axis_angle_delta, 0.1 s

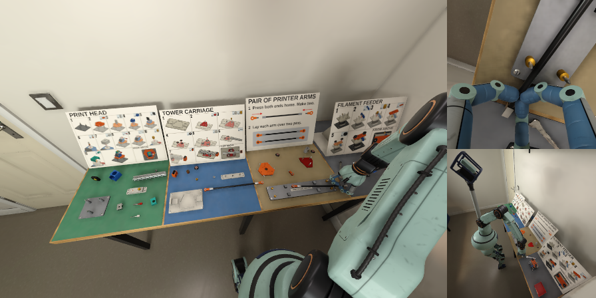R 304 -417 5, 1 0 -100, 99 -12 1, 1, tips 0 -12 130, 5 4 131, -5 4 131. Base. Head -8 50. Camera 47 199 696, 64 -9 -77, -14 -99 0

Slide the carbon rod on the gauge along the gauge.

position: 0.0 0.0 0.0; rotation: -0.51 0.09 -0.86 0.2; gripper: 0.0; thumb: 0.0 0.7 -0.5; index: -0.9 -0.6 -1.0; middle: 0.9 -0.6 -1.0
base: 0.0 0.0 0.0
head: 0.2 0.0
